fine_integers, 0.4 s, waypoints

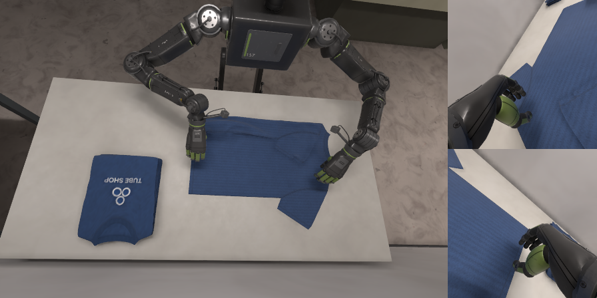R 466 -227 891, 3 1 -100, 100 2 3, 37, tips 15 21 124, 21 73 125, 4 73 125, -13 74 121, -28 75 109. L 528 293 893, 2 -1 -100, -82 58 -3, 38, tips 15 -21 124, 21 -73 126, 4 -74 125, -12 -74 122, -28 -75 109. Base. Camera 730 -206 1740, -31 9 -95, -3 99 10
46624,-22655,89114,21843,22338,459,3747,1479,2068,12420,2094,7336,12530,377,7294,12526,-1262,7409,12128,-2787,7530,10940,52832,29312,89277,-14363,27763,-351,3762,1492,-2065,12435,2055,-7291,12559,416,-7362,12534,-1235,-7387,12166,-2782,-7524,10922,0,0,0

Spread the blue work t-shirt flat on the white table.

54074,-22947,88058,26400,16522,386,3752,1496,2066,12430,2092,7355,12532,379,7312,12532,-1259,7415,12124,-2782,7549,10939,62727,27234,87955,-18358,25217,-420,3789,1503,-2046,12436,2052,-7310,12562,419,-7380,12539,-1232,-7392,12163,-2777,-7542,10921,22,0,-1
